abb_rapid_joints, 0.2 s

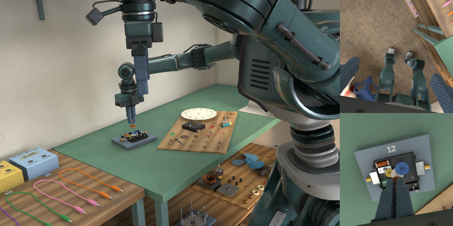R joints 57 60 -59 61 76 -84 50, 493 -521 92, 0 0 -100, -79 -61 0, 3. L joints 126 38 -98 105 -59 97 -114, 392 141 410, 0 0 -100, 0 -100 0, 110. Torso joints 448. Base. Camera 352 837 571, -1 -95 -32, -100 3 -5
T_ROB_R: MoveAbsJ [56.6,60.2,-59.0,61.3,75.7,-83.6,49.7], vmax, fine, tool0;
T_ROB_R: g_MoveTo 3.3;
T_ROB_L: MoveAbsJ [126.3,38.3,-98.2,104.9,-58.9,96.9,-113.6], vmax, fine, tool0;
T_ROB_L: g_MoveTo 110.0;
Set_torso [448.1];
Set_base [0.0,0.0,0.0];

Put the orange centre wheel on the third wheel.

T_ROB_R: MoveAbsJ [56.5,60.0,-59.0,61.0,75.6,-83.4,49.6], vmax, fine, tool0;
T_ROB_R: g_MoveTo 5.4;
T_ROB_L: MoveAbsJ [126.3,38.2,-98.2,104.8,-58.9,96.9,-113.6], vmax, fine, tool0;
Set_base [-0.2,-0.2,0.0];
